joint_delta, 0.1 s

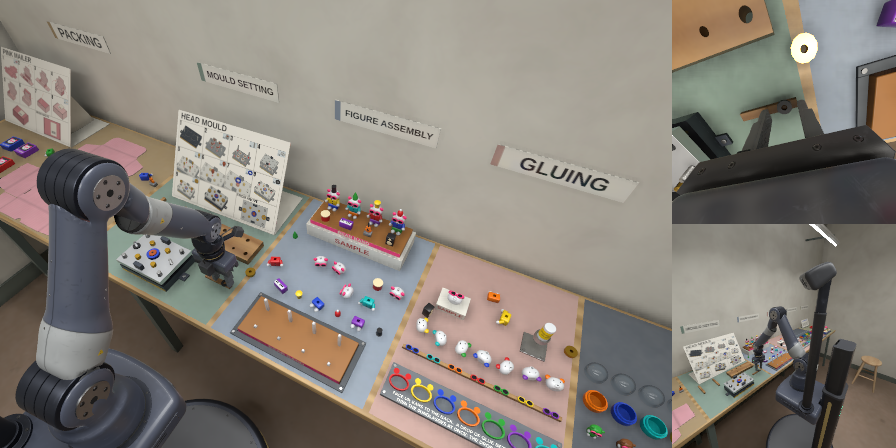R joints -3 41 101 0 38 5, 461 25 832, 0 0 -100, -3 -100 0, 40. Torso joints 491. Base. Camera 48 -525 1736, 61 29 -74, 43 -90 0

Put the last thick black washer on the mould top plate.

R500509498500493500500 B500500500
